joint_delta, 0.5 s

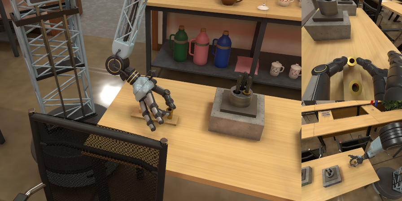R joints -35 77 -23 113 -14 -69 114, 736 216 61, 72 42 -55, 50 -86 0, 23, tips 0 -24 176, 30 109 169, 0 22 178, -30 108 169. Torso joints 729. Camera 1477 -339 822, -67 42 -61, 54 84 -1

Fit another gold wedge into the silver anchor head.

R495471491523489504506485t500513495i500490506m500478491r500489506
